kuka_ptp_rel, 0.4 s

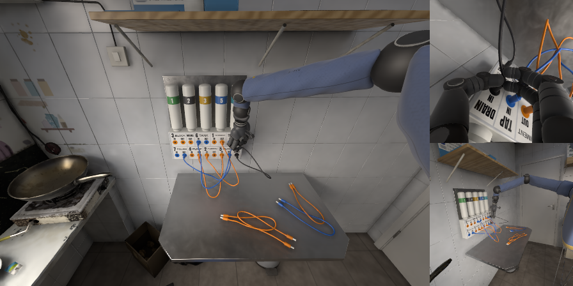R joints 114 16 -118 89 -66 3 30, 924 -34 292, 34 -5 -94, -62 74 -26, 0, tips 0 -7 155, 15 12 159, -15 14 161. Torso joints 713. Base. Head 7 31. Camera 141 6 773, 85 11 -51, 13 -99 0

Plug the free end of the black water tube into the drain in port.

PTP_REL {A1 0.62, A2 1.12, A3 0.50, A4 2.72, A5 -0.52, A6 -0.69, A7 1.34}
SET_thumb({thumb_x 0.0, thumb_y -5.0, thumb_z 2.1})
SET_index({index_x 0.0, index_y 4.4, index_z 2.0})
SET_middle({middle_x 0.0, middle_y 4.2, middle_z 1.8})
SET_base({forward 0.4, left 0.1, turn_left 0.06})
